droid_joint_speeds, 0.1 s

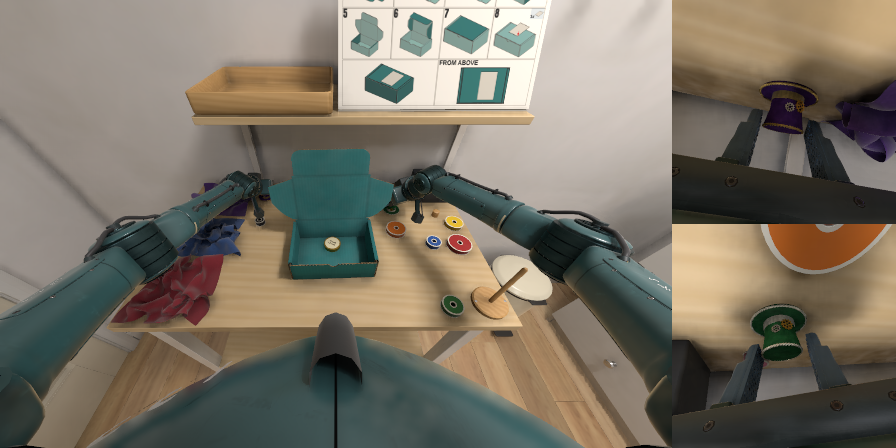R joints 66 27 -76 56 65 -44 8, 696 -191 35, 55 21 -80, -38 92 -2, 46. L joints 63 18 -68 35 39 -30 33, 767 260 35, 77 2 -64, -3 100 0, 45. Torso joints 379. Base. Head 0 46. Camera 110 0 528, 70 0 -72, 0 -100 0

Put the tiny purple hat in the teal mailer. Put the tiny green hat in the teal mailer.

[0.00, 0.00, 0.00, 0.00, 0.00, 0.00, 0.00, 0.61, 0.00, 0.00, 0.00, 0.00, 0.00, 0.00, 0.00, 0.62, 0.000, 0.000, 0.000, 0.00, 0.00, 0.00]
